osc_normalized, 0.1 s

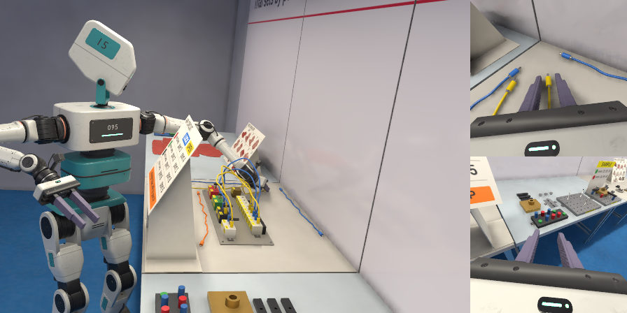R 576 -357 206, 85 23 -47, 26 -96 0, 44. L 373 822 19, -11 84 -52, 99 13 0, 32. Base. Camera 1612 -978 752, -61 75 -25, 75 65 11

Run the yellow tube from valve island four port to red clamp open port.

[0.000, 0.000, 0.000, 0.000, 0.000, 0.000, 0.32, 0.000, 0.000, 0.000, 0.000, 0.000, 0.000, 0.51, 0.000, 0.000, 0.000]
